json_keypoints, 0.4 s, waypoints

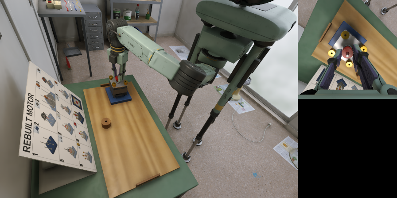R 562 -316 152, -1 0 -100, -28 96 0, 28. Base. Camera 975 207 646, -58 -42 -69, -68 72 14
{"arm": {"points": [563.3, -316.0, 271.8, 568.1, -339.6, 151.8, 554.9, -293.4, 151.8]}, "base": [0.0, 0.0, 0.000]}

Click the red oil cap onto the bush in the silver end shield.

{"arm": {"points": [563.4, -316.0, 260.3, 564.4, -326.1, 140.3, 558.9, -306.8, 140.3]}, "base": [-0.3, -0.1, 0.000]}
